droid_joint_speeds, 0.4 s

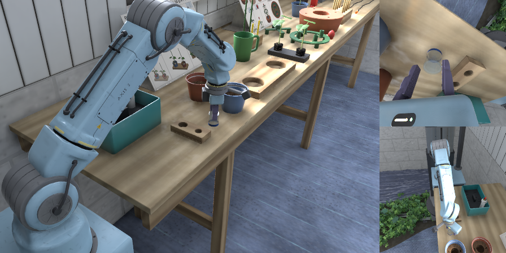R joints 10 44 12 85 -26 61 -142, 641 -32 44, -1 1 -100, -77 -64 0, 47. Torso joints 430. Base. Camera -174 -524 626, 68 49 -55, 59 -81 1

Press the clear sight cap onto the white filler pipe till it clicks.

[0.00, 0.00, 0.00, 0.00, 0.00, 0.00, 0.00, 0.65, 0.000, 0.000, 0.000, 0.000]
